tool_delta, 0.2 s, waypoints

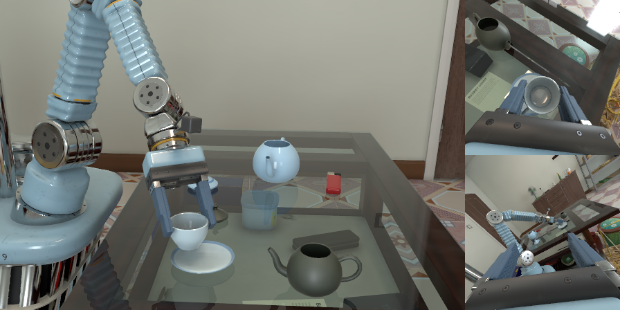R -698 113 742, 100 7 5, 2 42 -91, 94. L -66 348 706, 27 74 -62, -91 -1 -41, 60. Camera 419, 0 31 95, 100 -1 0

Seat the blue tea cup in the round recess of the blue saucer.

R500500500500500500500 L495481519501501501490
